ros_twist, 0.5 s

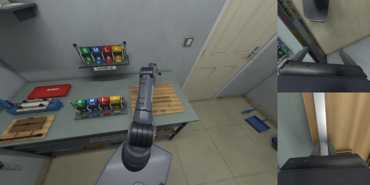R 226 -787 23, 0 1 -100, -55 83 0, 25. L 409 174 302, 0 0 -100, 0 100 0, 110. Base. Head -63 49. Camera 7 -72 737, 29 -59 -76, -89 -45 0

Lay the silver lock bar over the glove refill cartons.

right_twist: {linear: {x: 0.062, y: 0.109, z: 0.082}, angular: {x: 0.00, y: 0.00, z: 0.00}}
right_gripper: {position: 0.001}
left_twist: {linear: {x: 0.000, y: 0.000, z: 0.000}, angular: {x: 0.00, y: 0.00, z: 0.00}}
left_gripper: {position: 0.110}
cmd_vel: {linear: {x: 0.000, y: 0.000}, angular: {z: 0.000}}
head: {pan: 0.00, tilt: 0.00}
